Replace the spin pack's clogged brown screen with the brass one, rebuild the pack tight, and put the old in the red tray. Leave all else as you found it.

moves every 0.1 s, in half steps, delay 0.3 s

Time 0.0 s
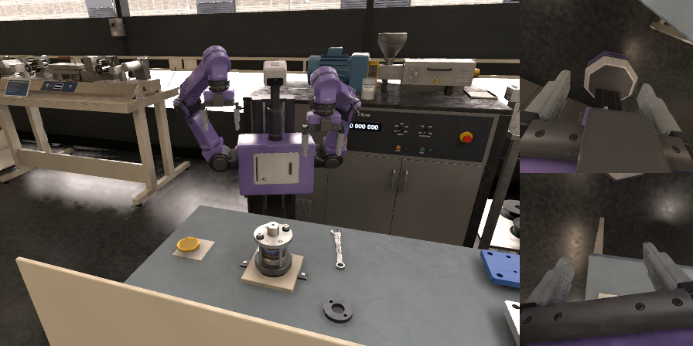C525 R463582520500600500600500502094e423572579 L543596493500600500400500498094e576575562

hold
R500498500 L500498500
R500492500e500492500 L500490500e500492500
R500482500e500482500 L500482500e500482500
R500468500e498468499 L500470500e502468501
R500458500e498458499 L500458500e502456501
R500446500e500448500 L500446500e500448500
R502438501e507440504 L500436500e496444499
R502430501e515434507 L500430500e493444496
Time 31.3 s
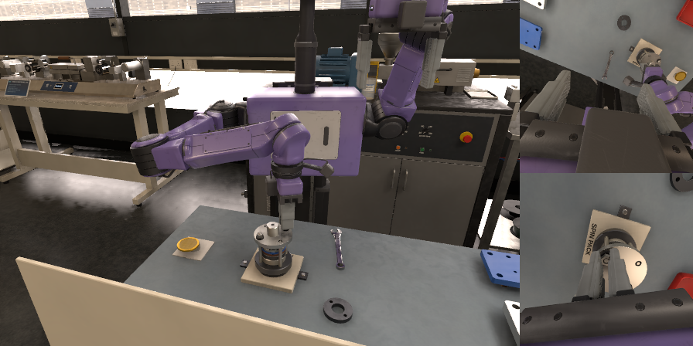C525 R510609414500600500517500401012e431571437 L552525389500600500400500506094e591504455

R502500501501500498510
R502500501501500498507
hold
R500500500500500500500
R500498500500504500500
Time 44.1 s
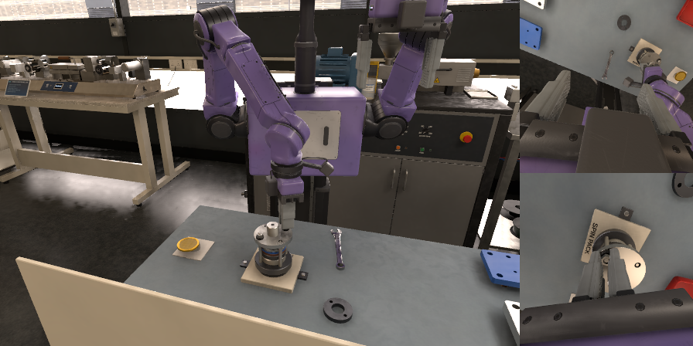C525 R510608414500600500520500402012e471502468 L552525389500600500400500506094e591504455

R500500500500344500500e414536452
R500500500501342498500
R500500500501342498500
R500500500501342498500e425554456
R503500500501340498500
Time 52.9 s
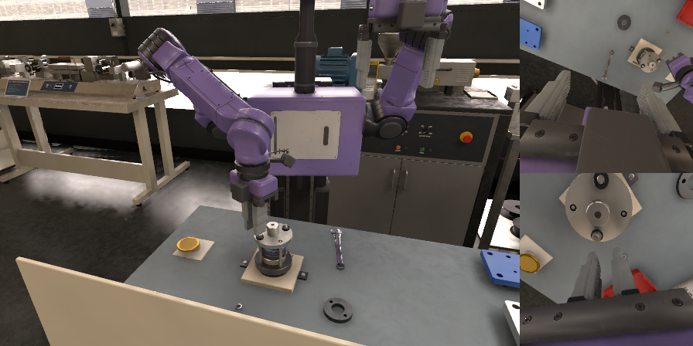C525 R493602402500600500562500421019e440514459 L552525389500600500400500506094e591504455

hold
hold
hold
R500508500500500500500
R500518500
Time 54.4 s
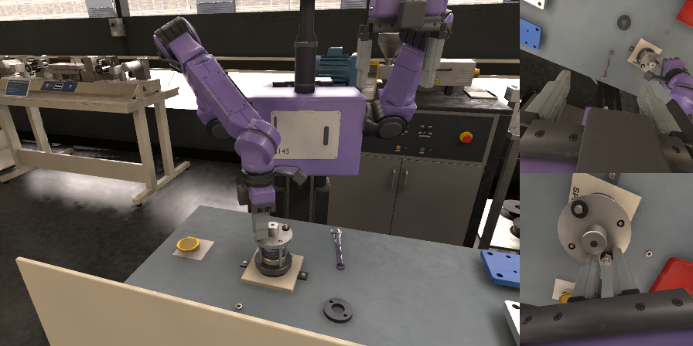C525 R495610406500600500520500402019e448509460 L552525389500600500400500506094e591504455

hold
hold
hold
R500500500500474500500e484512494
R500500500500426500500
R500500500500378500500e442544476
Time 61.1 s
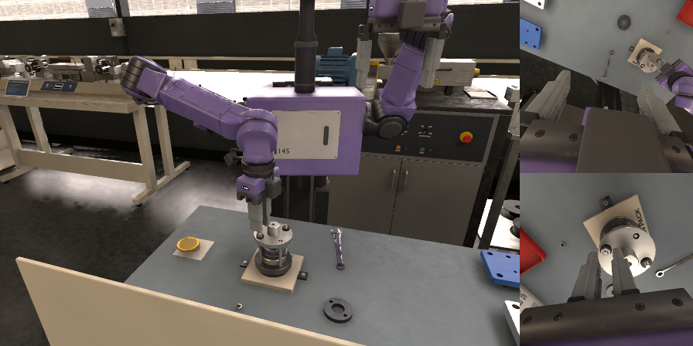C525 R495604407500600500564500577019e428528453 L552525389500600500400500506094e591504455

R498500499500660500500e556442527
R500504500500660500500
R500510500500660500500e568448525
R500524500500662500500e575454520
R500534500500654500500e578464514
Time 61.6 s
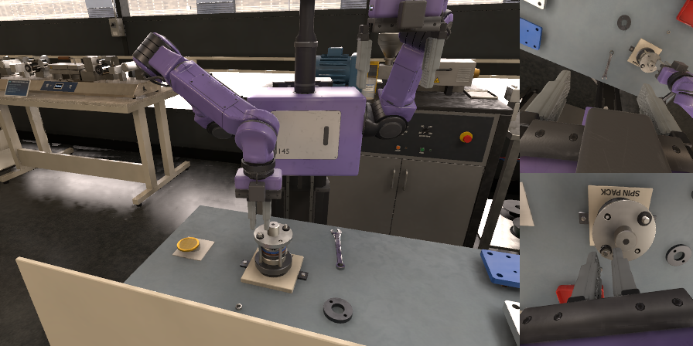C525 R495604407500600500598500480019e437516458 L552525389500600500400500506094e591504455

R498530499500614500500e562476508
R498518499500566500500e536488505
hold
hold
hold
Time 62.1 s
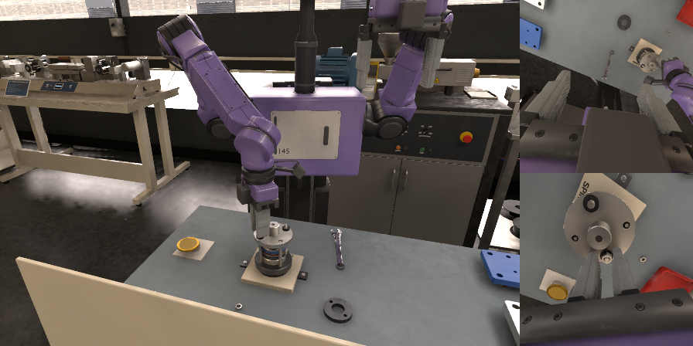C525 R495609407500600500531500405019e451508462 L552525389500600500400500506094e591504455

hold
R502500501500500500481
hold
hold
hold
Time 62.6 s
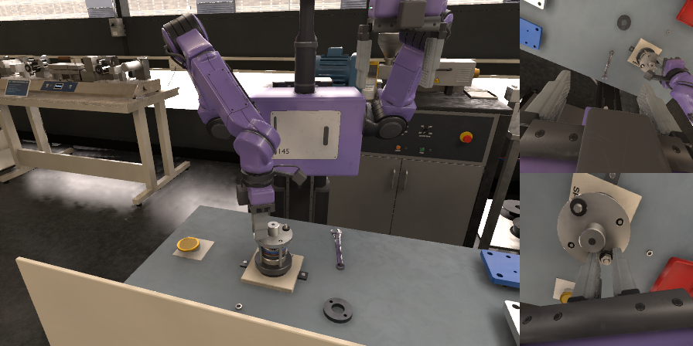C525 R495609406500600500520500402019e453507462 L552525389500600500400500506094e591504455

R502500501500472500500
R502500501500426500500e459520486
R502500501500378500500
R502500501500350500500e423548470
R502500501501338498500
R502500501501334498500e423562470
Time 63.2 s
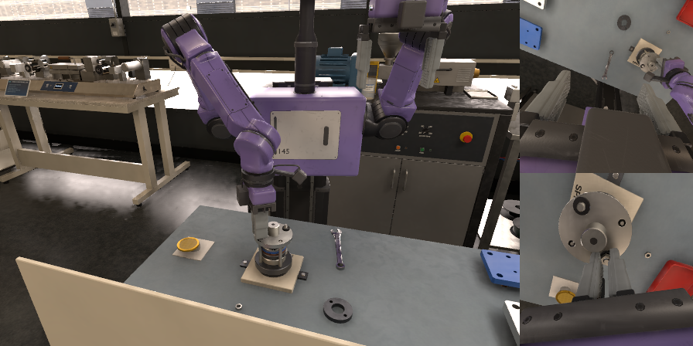C525 R495609406500600500531500405012e452508461 L552525389500600500400500506094e591504455

R502500501501332498500
R502500501501332498500e436568473
R502500501501332498500
R502500501501334498500e449568477
R502500501501334498500
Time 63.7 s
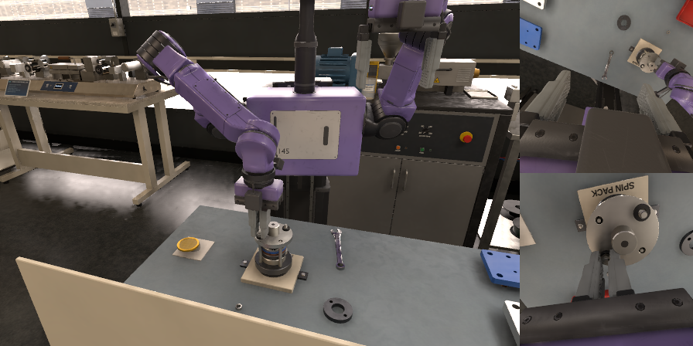C525 R495609406499600500598501480012e438518456 L552525389500600500400500506094e591504455

R502500501501334498500e459566480
R502500501500332500500
R502500501501332498500e469562484
R502500501500332497500
R502500501501334498500e475560486
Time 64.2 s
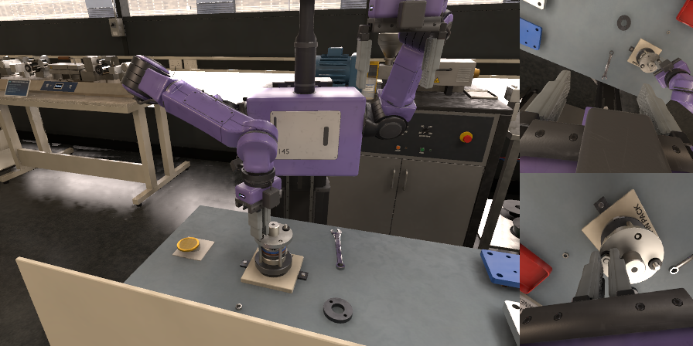C525 R494609406499600500561500579012e428530451 L552525389500600500400500506094e591504455

R502500501501334498500
R502500501500334500500e482558487
R502500501500334500500
R502500501500334500500
R502500501501334498500e491552489
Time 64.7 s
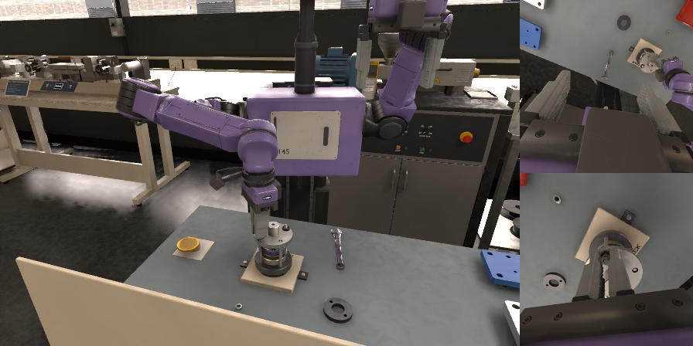C525 R494609406500600500454500589012e423541448 L552525389500600500400500506094e590504455

R502500501501334498500
R502500501501334498500e494560489
R502500501501334498500
R502500501501336498500
R502500501501336498500e498552493
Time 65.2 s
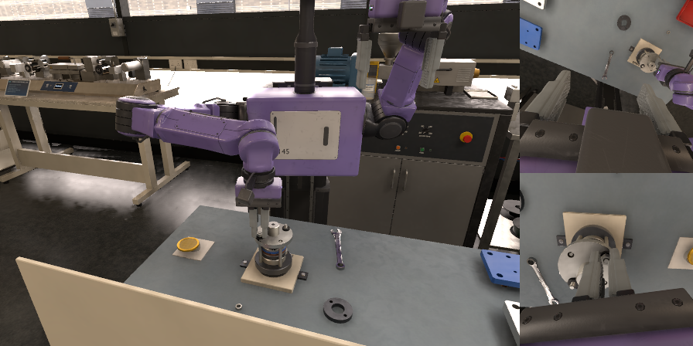C525 R494609406500600500400500497012e421551446 L552525389500600500400500506094e591504455

R502500501501336498500
R502500501500334500500
R502500501500360500500e502546494
R502500501500408500500
hold
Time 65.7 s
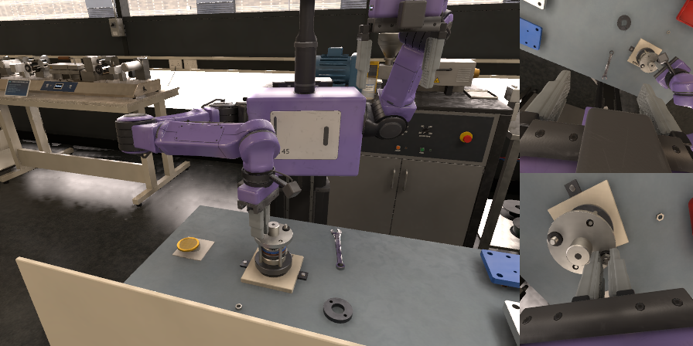C525 R495609406500600500459500409012e421561445 L552525389500600500400500506094e591504455

hold
hold
hold
R502500501501500498510
R502500501501500498507
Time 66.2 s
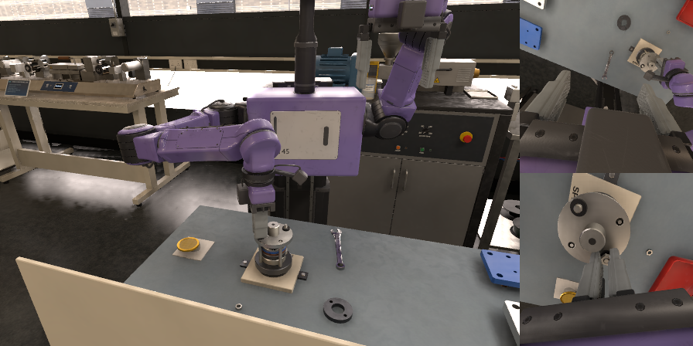C525 R495609406499600500520500402012e421567444 L552525389500600500400500506094e591504455

hold
hold
R500496500500504500500
R500484500500522500500
R500472500500548500500
R500468500499588502500
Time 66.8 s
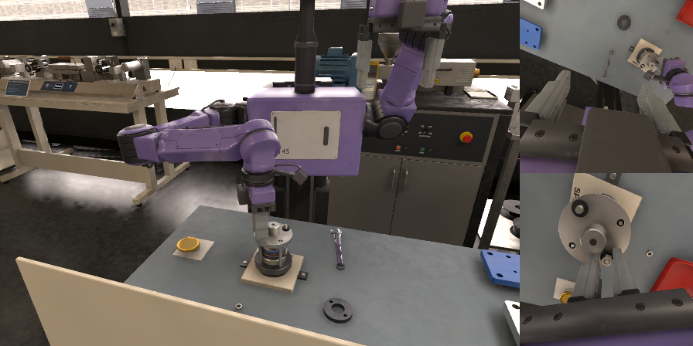C525 R495609407500600501520501402019e421567444 L552525389500600500400500506094e591504455

R500474500500622500500e500446506
R500484500500646500500e496446510
R500492500500656500500e499450510
R500498500500658500500e502450510
R500500500500660500500
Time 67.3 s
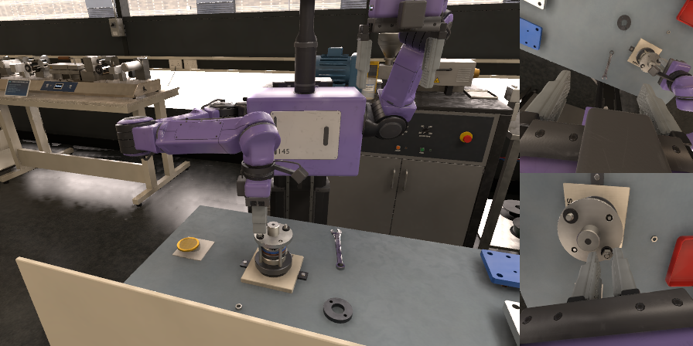C525 R495605406500600500483500401019e421560445 L552525389500600500400500506094e591504455

R500500500500660500500e504450511
R500500500500660500500
R500498500500660500500e508450512
R500498500500660500500
R500498500500660500500e512450513
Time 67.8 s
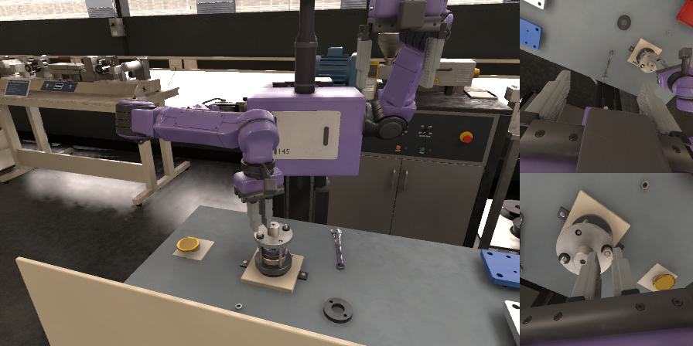C525 R495604406500600500402500478019e421549447 L552525389500600500400500506094e591504455

R500500500500660500500
R500500500502660501500e514450515
R499500502502660501500
R500500500502660501500e521448516
R500498500500660500500
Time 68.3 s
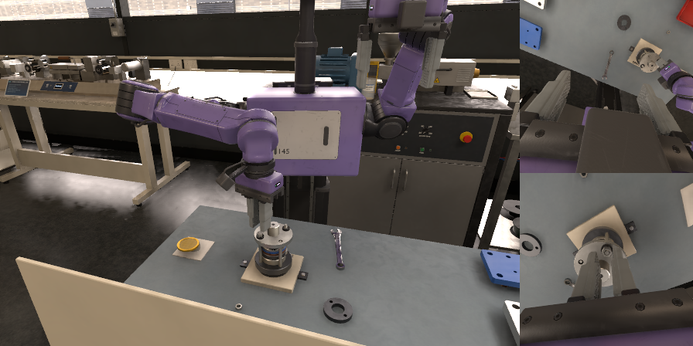C525 R495604406500600500427500568019e423540449 L552525389500600500400500506094e591504455

R500498500500658500500
R500498500500658500500e531442522
R500500500500660500500
R500500500500660500500e540444521
R498500499500660500500
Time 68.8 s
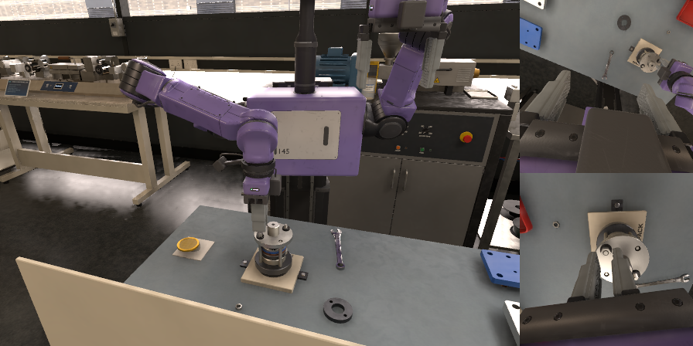C525 R495604406500600500526500596019e427529453 L552525389500600500400500506094e591504455

R500498500500660500500e550444525
R500498500500660500500
R500500500500660500500
R500504500500660500500e570448529
R500510500500660500500
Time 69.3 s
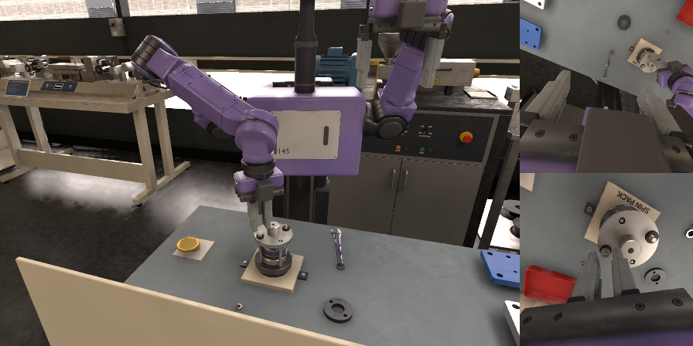C525 R495604406500600500598500522019e436518457 L552525389500600500400500506094e591504455

R500522500500660500500e579462521
R498530499500654500500e583468517
R498528499500614500500e562480508
R498516499500566500500
R500506500
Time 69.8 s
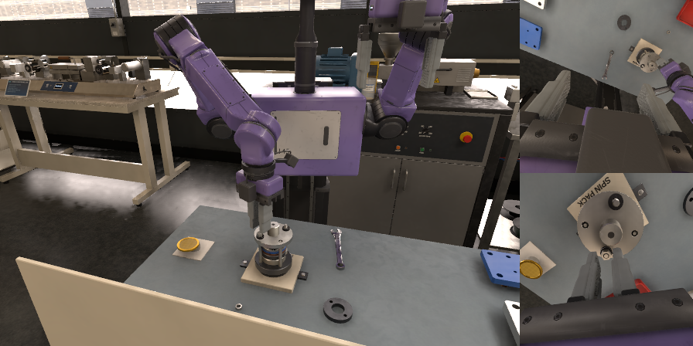C525 R495606407500600500565500424019e450508463 L552525389500600500400500506094e591504455

hold
hold
hold
R500500500500500500481
hold
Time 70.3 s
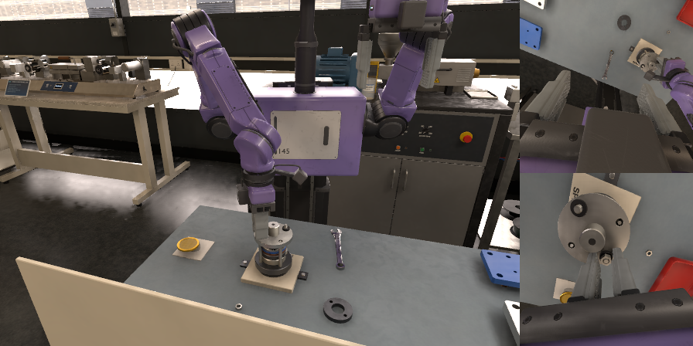C525 R495609406500600500520500402019e458505464 L552525389500600500400500506094e591504455

R500500500
hold
R500500500500472500500
R500500500500424500500
R500500500500378500500e435530478
R500500500500350500500
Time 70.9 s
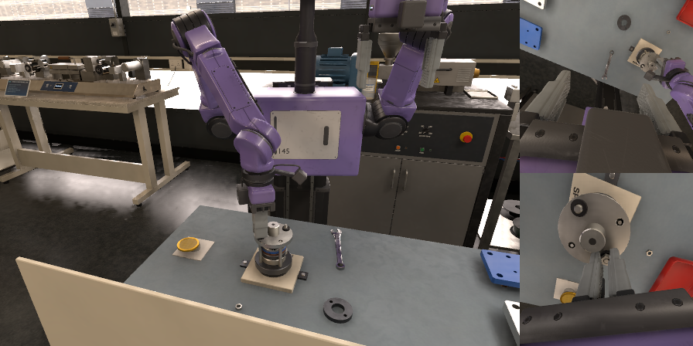C525 R495609406500600500520500402012e457505464 L552525389500600500400500506094e591504455

R500500500500340500500e414550468
R500500500501336498500
R500500500501336498500e421562469
R500500500501334498500
R503500500500334500500e436566473
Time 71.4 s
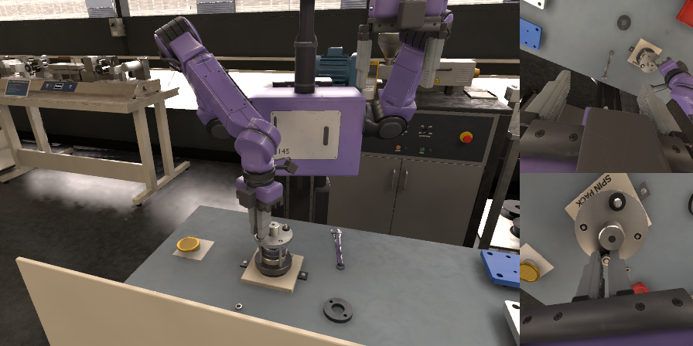C525 R495609407499600500580500440012e447510460 L552525389500600500400500506094e591504455

R503500500498334499500
R503500500501336498500
R503500500501336498500e456564478
R503500500501336498500
R503500500501334498500
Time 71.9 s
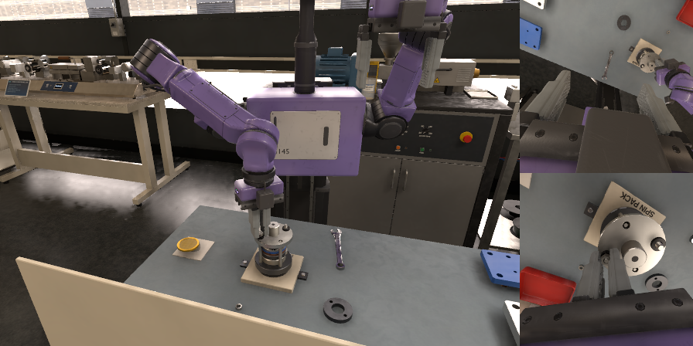C525 R494609406499600500589501546012e434522454 L552525389500600500400500506094e591504455

R503500500501334498500e468562482
R504500501501334498500
R504500501501334498500
R503500503500336497500e479558487
R503500503500334497500
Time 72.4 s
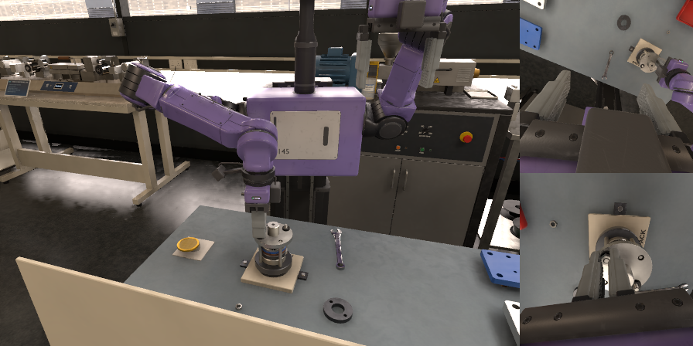C525 R494609406499600500497500600012e426534450 L552525389500600500400500506094e591504455

R503500503500334497500e484558488
R503500503500334500500
R503500503500334500500e488554490
R503500503500334500500
R503500503501334498500e494556489
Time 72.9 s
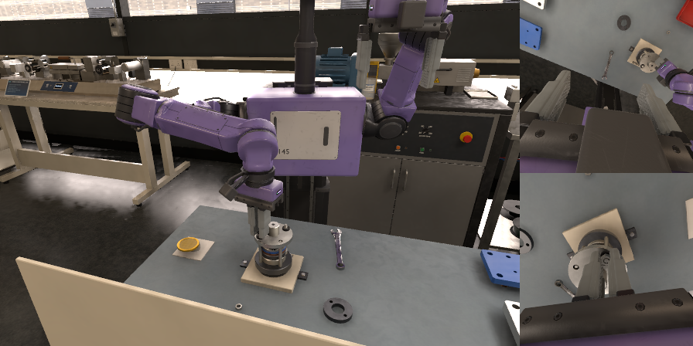C525 R494609406500600500409500541012e422545448 L552525389500600500400500506094e591504455

R503500503501334498500
R502500501501334498500
R502500501500334500500e499554492
R502500501500334500500
R502500501500362500500e501556493
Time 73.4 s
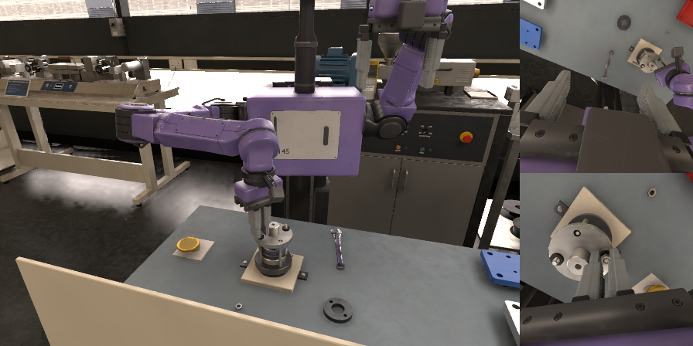C525 R495609406500600500424500436012e421555446 L552525389500600500400500506094e591504455

R502500501500410500500
hold
hold
hold
hold
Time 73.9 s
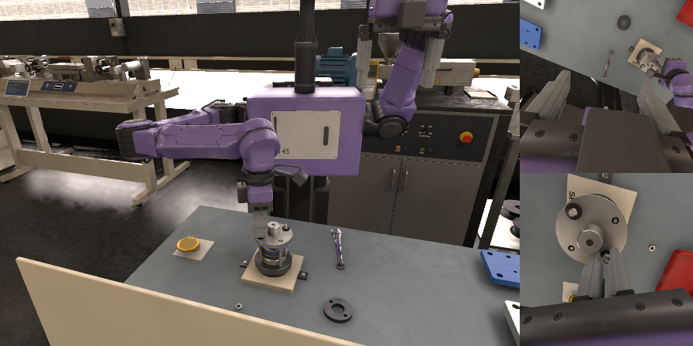C525 R495609406500600500514500401012e421564444 L552525389500600500400500506094e591504455

R502500501500500500510
R502500501500500500507
R500498500500502500500
R500486500500522500500
R500474500500548500500
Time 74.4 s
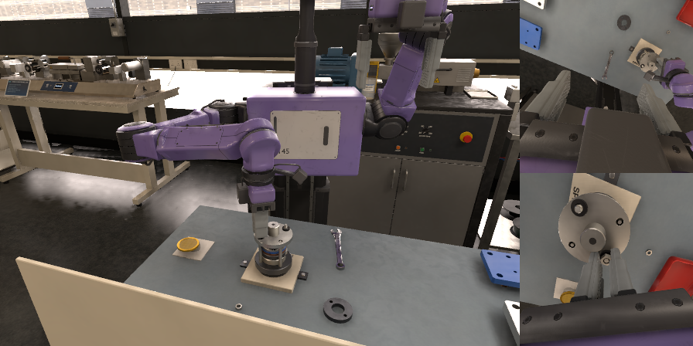C525 R495609406500600500520500402022e421565444 L552525389500600500400500506094e591504455

R500470500500588500500
R500476500500622500500e499448507
R500484500500646500500e501448508
R500492500500656500500e498450511
R499498502500658500500e501450511
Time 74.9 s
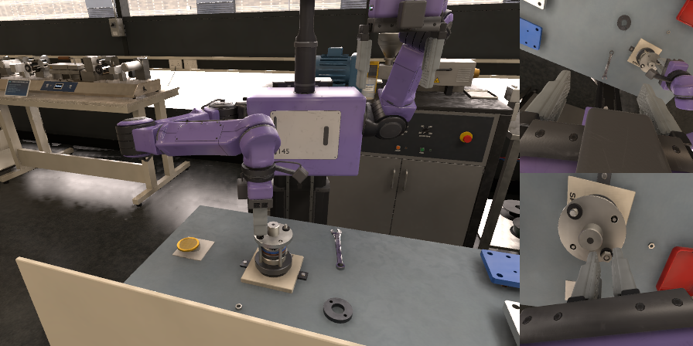C525 R495606406500600500500500400019e421561444 L552525389500600500400500506094e591504455

R500500500500660500500
R500500500500660500500
R500498500500660500500e507448514
R500498500500660500500
R500498500500660500500e509454514
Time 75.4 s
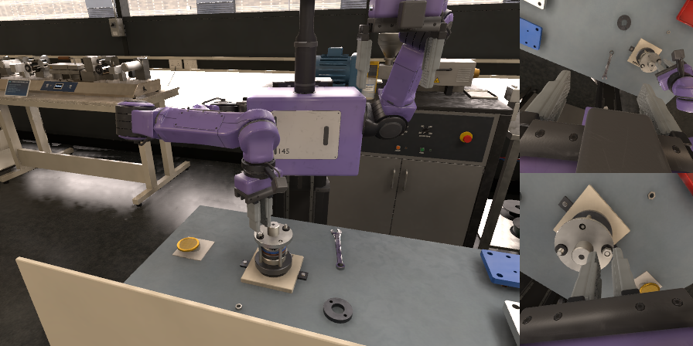C525 R495604407500600500415500448019e421551446 L552525389500600500400500506094e591504455

R500500500500660500500
R500500500500660500500
R500500500500660500500e518448516
R500498500500660500500
R500498500500660500500e522448517
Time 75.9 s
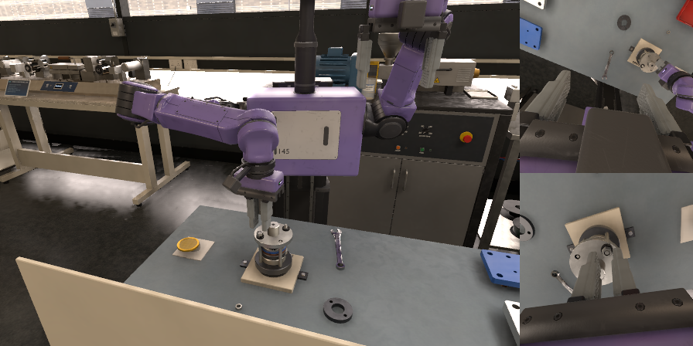C525 R495604406500600500414500551019e423541449 L552525389500600500400500506094e591504455

R500500500500658500500
R498500499502658501500e531444519
R500500500500660500500
R500498500500660500500e541442523
R500498500500660500500
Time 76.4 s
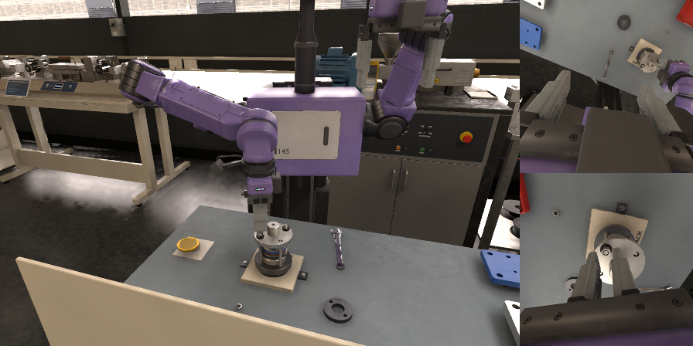C525 R495604406500600500505500600019e427530452 L552525389500600500400500506094e591504455

R499498502500660500500e549444526
R500500500500660500500
R500500500500660500500
R500500500500660500500e567446529
R500502500500660500500
